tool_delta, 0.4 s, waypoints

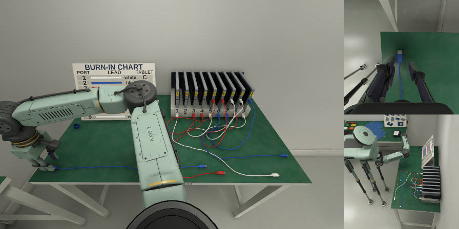R -478 502 260, -13 99 0, 0 0 100, 33. Base. Head 0 43. Camera 1352, 0 69 73, 100 0 0

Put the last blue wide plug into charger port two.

R495495530500501500490 B500500500
